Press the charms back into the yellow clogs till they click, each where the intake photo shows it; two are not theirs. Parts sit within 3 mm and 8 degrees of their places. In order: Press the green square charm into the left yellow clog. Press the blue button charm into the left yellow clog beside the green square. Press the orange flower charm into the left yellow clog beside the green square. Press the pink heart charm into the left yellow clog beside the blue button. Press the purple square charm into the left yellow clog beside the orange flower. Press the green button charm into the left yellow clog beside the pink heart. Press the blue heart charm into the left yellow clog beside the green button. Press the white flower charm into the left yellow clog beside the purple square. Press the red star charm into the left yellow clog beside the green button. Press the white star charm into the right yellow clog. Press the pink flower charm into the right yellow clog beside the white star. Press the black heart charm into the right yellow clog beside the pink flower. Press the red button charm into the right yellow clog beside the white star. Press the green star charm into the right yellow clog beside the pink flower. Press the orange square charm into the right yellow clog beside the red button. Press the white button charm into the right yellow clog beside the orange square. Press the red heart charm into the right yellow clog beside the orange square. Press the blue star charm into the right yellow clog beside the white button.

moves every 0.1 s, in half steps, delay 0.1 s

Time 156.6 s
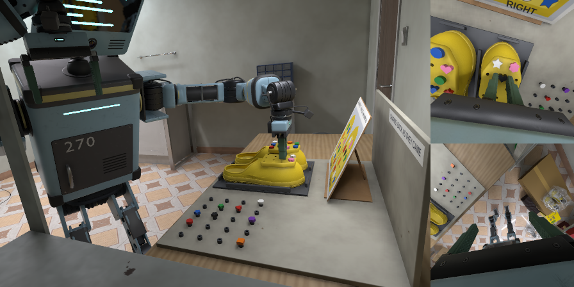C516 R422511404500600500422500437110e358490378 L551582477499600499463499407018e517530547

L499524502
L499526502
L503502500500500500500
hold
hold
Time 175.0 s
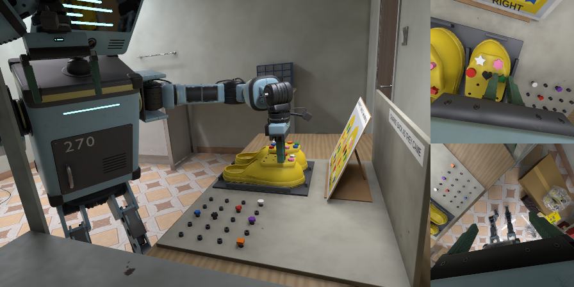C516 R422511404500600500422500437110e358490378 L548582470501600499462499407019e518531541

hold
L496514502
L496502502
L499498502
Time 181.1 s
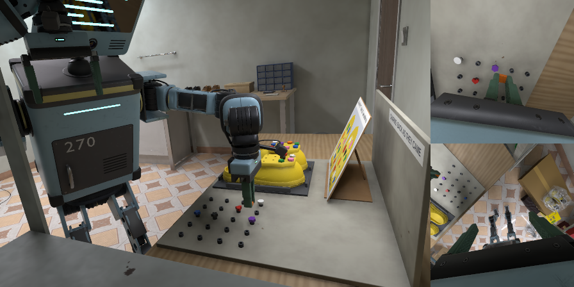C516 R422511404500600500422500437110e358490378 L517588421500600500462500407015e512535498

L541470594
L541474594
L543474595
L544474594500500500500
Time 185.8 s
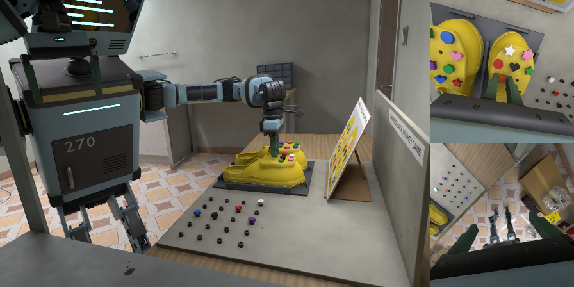C516 R422511404500600500422500437110e358490378 L545582484500600500462500407018e515529555

L485474472
L472478443500500500514e512494458
L460490417e515500435
L454502405e514504423
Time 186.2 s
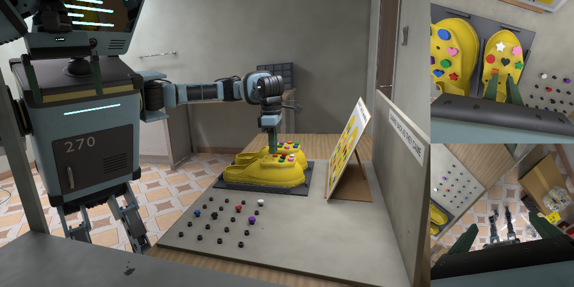C516 R422511404500600500422500437110e358490378 L541576476500600500462500407031e517529546

L451518402
L453528404
L456546412
L461560421
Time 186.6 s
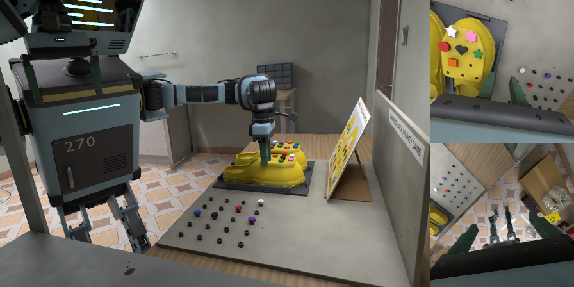C516 R422511404500600500422500437110e358490378 L532580458500600500462500407032e519531533

L470570442499500502500
L481570461
L491556482
L497536495
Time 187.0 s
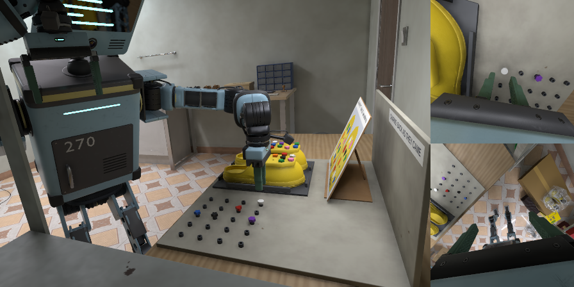C516 R422511404500600500422500437110e358490378 L526595444500600500462500407032e517538520

L498516499
hold
hold
hold
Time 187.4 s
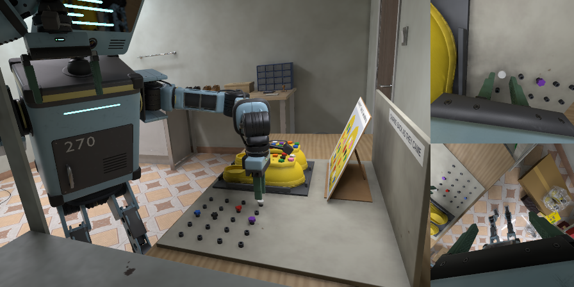C516 R422511404500600500422500437110e358490378 L525598443500600500462500407032e517539520

hold
L502512501
L502522501
L500524500
L500518500
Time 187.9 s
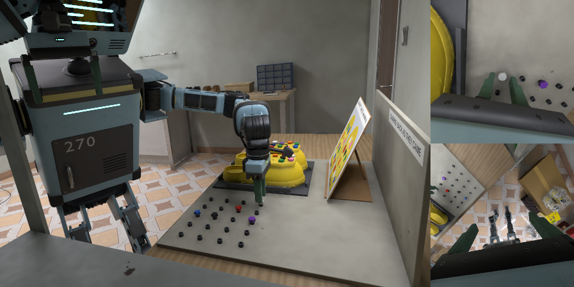C516 R422511404500600500422500437110e358490378 L526601444500600500462500407032e517540520

L500514500
hold
L500502500
L500500500500500500468
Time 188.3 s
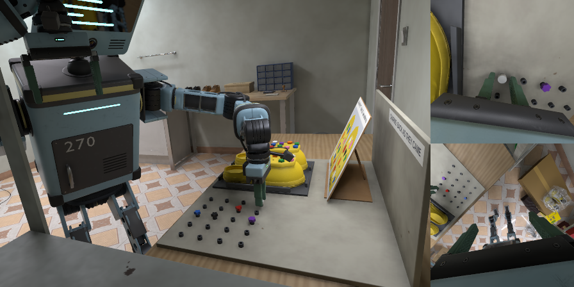C516 R422511404500600500422500437110e358490378 L526604444500600500462500407032e516541520

hold
hold
hold
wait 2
L500488500
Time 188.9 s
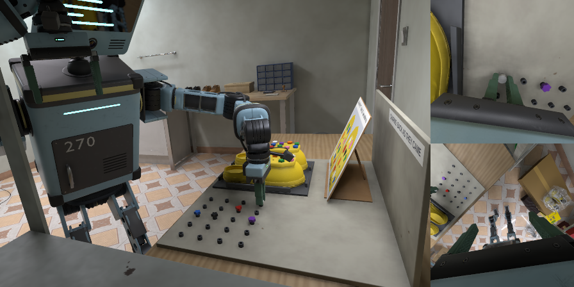C516 R422511404500600500422500437110e358490378 L526604444500600500462500407017e516541520

L502474501
L504450508
L504428517
L510414535
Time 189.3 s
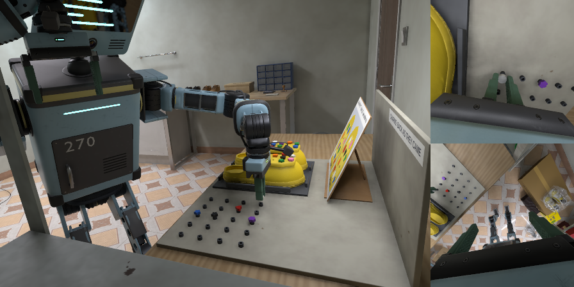C516 R422511404500600500422500437110e358490378 L526596445500600500462500407017e517537522

L516414555e509458552
L522424573e506460565
L525436586
L527450595
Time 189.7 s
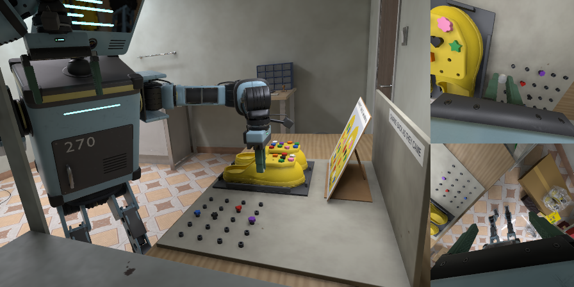C516 R422511404500600500422500437110e358490378 L529580455500600500462500407017e519531531

L528466598503500500500
L528482591
L523496579
L515510554500500500500
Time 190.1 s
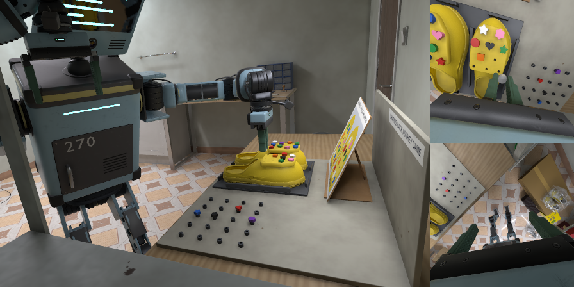C516 R422511404500600500422500437110e358490378 L536572477500600500462500407017e516527553

L508516528
L505512509
L502504501
hold
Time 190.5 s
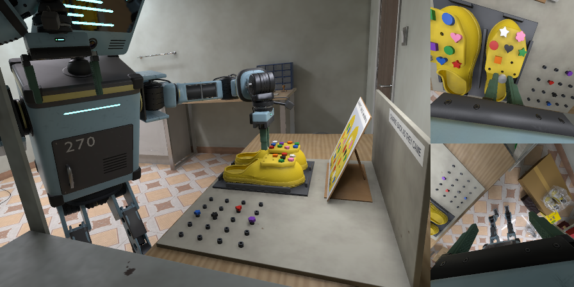C516 R422511404500600500422500437110e358490378 L537575483500600500462500407017e515527556

hold
hold
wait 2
L500512500
L500526500
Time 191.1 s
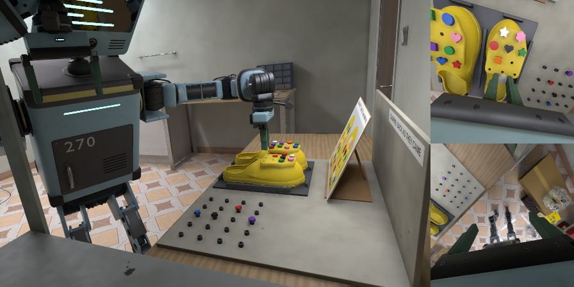C516 R422511404500600500422500437110e358490378 L537575483500600500462500407017e514528556

L499530502
L500524500
L500518500
L500514500
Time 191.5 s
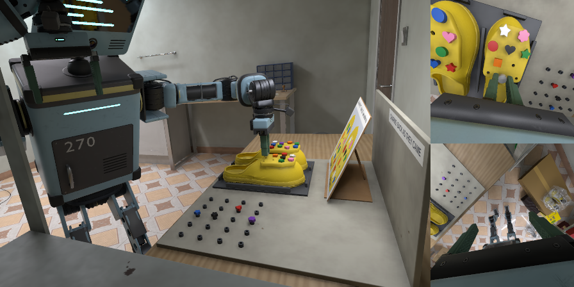C516 R422511404500600500422500437110e358490378 L537581483500600500462500407017e514529557

L500510500
L500506500
hold
hold
L500512500
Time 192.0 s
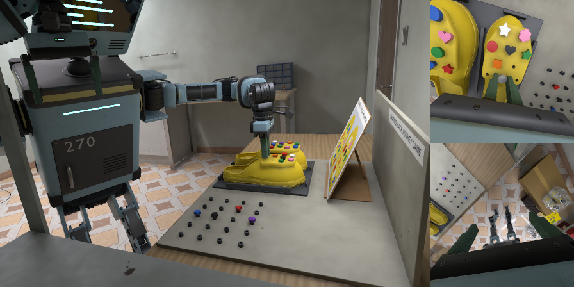C516 R422511404500600500422500437110e358490378 L537582483500600500462500407017e514529557

L500520500
L500528500
L500534500
hold
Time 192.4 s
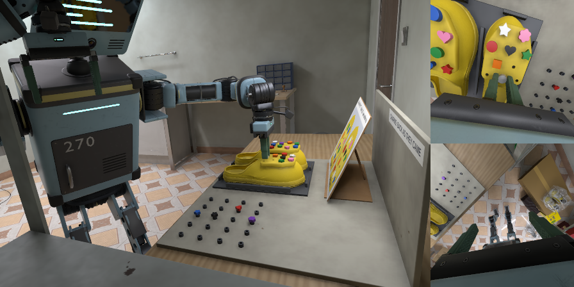C516 R422511404500600500422500437110e358490378 L537582483501600499462500407018e514529557

L499534502
hold
hold
L499514502
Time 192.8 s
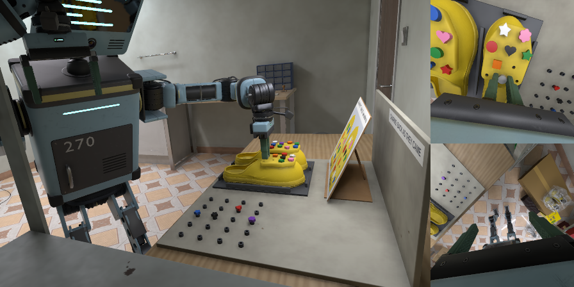C516 R422511404500600500422500437110e358490378 L537583483501600499462500407018e514529557

L499500502
L499496502
L500496500500500500510
L500496500500500500504
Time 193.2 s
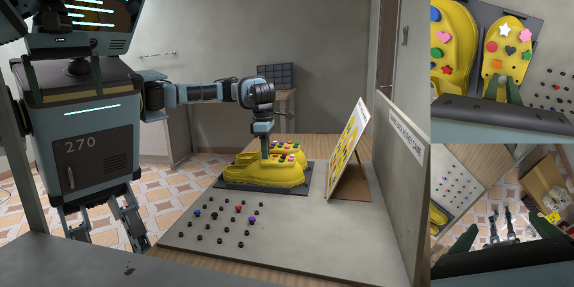C516 R422511404500600500422500437110e358490378 L537583483500600500462500407020e514529557

L500496500
L500490500
L497480497
L485476477
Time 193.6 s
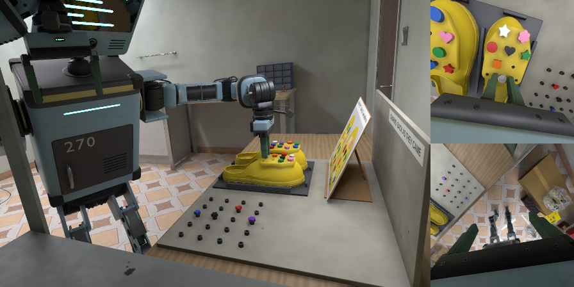C516 R422511404500600500422500437110e358490378 L537581483500600500462500407021e514529557

L470480452500500500510e512496461
L457492430e516498440
L448504418
L445514413
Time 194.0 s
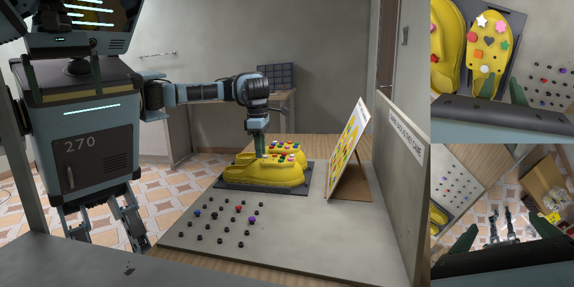C516 R422511404500600500422500437110e358490378 L530578472500600500462500407031e516528549

L445518413
L445524416
L447532417
L449542421499500502500
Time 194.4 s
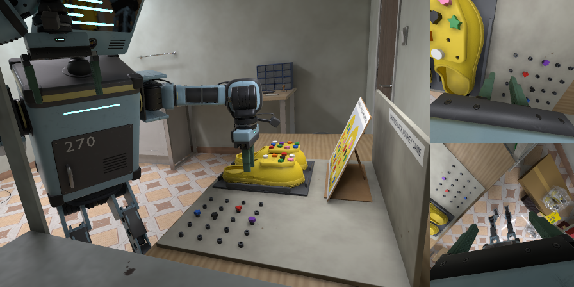C516 R422511404500600500422500437110e358490378 L517583451500600501462501407031e518533527

L452550426
L462558442e490522443
L476558460
L488544480
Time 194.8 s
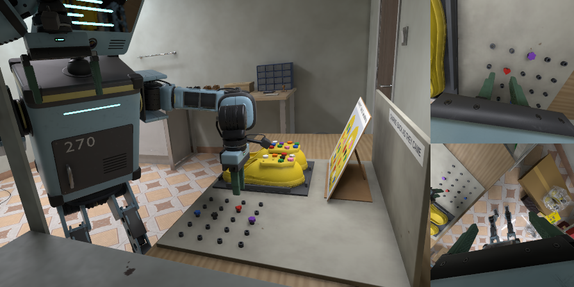C516 R422511403500600500422500437110e358490378 L509595438500600500462500407031e516538515

L495530493
L498516499
hold
hold
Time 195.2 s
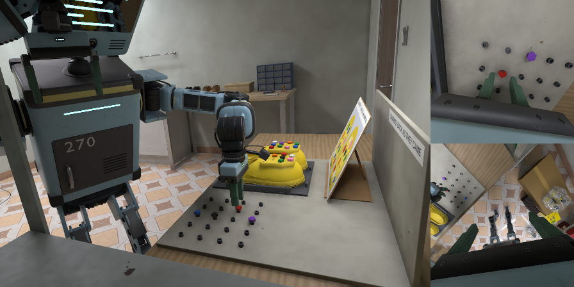C516 R422511404500600500422500437110e358490378 L508599437500600500462500407031e516540514

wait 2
L500510500
L500520500
L500524500
L500518500
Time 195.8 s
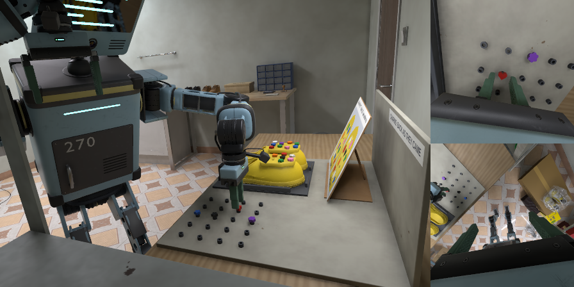C516 R422511404500600500422500437110e358490378 L508601437500600500462500407031e516541514

L500512500
L500506500
hold
hold
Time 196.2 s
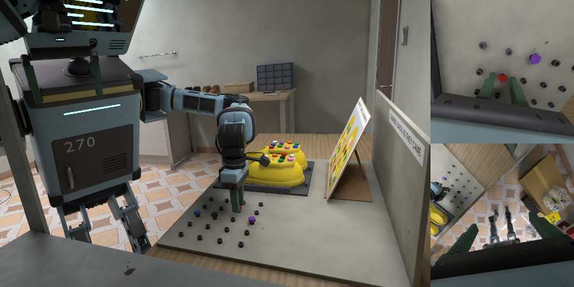C516 R422511404500600500422500437110e358490378 L508604437500600500462500407031e515542514

L500500500500500500468
hold
hold
hold
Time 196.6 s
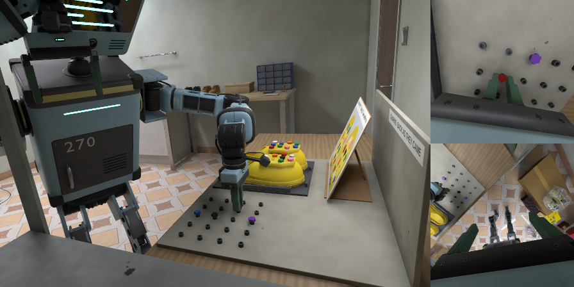C516 R422511404500600500422500437110e358490378 L508604437500600500462500407018e515542514

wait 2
L500490500
L502476501
L506456508
L512440520
L523430538
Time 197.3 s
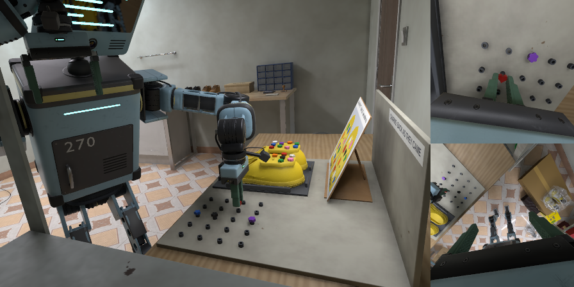C516 R422511404500600500422500437110e358490378 L509599438500600500462500407018e516540514

L534430557
L542438569
L547448575
L548456579
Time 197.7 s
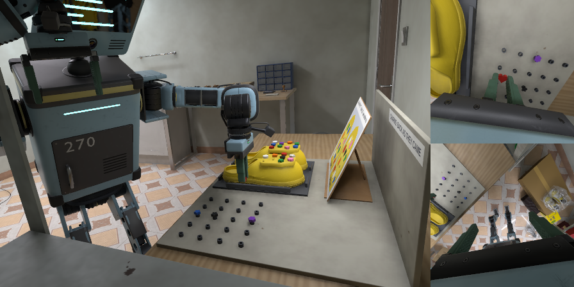C516 R422511404500600500422500437110e358490378 L515584449500600500462500407018e518534526

L549462582
L552468585
L553474586
L553480586501500498500
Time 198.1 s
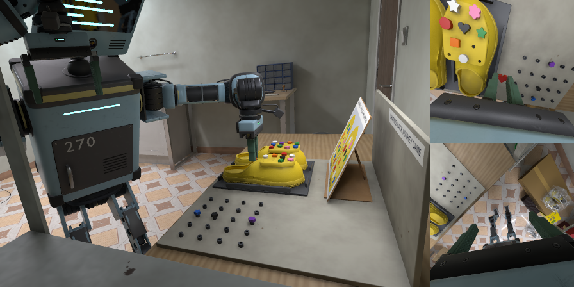C516 R422511404500600500422500437110e358490378 L526576467500600500462499407018e518529543

L552486585
L545494577
L537502565
L527510543
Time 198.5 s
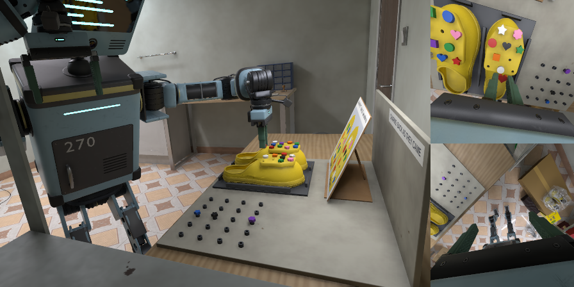C516 R422511404500600500422500437110e358490378 L536572484500600500462500407018e514527557

L515512523
L506510508
hold
hold
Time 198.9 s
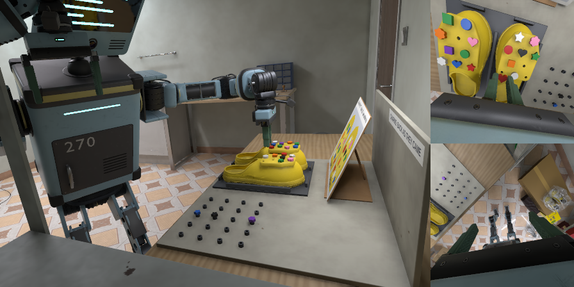C516 R422511404500600500422500437110e358490378 L540574491500600500462500407018e512527562

hold
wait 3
L499512502
L497524503
L499528502
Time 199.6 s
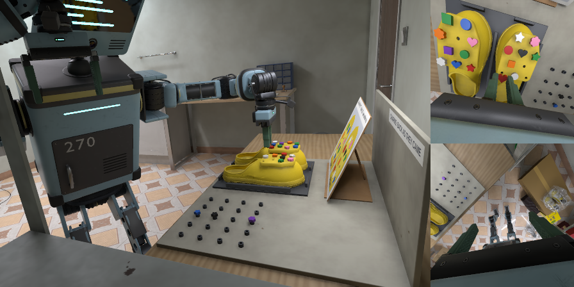C516 R422511404500600500422500437110e358490378 L540575491500600500462500407018e512527562

L498524499
L498520499
L500514500
L500508500
